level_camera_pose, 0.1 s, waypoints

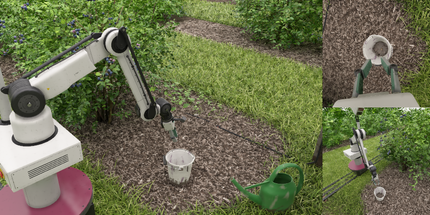R 82 987 1470, 30 94 17, -11 21 -97, 30. Camera 1335, 0 47 88, 100 0 0
R520747618530594517489521403030

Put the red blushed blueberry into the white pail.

R520745617530594517489521403030
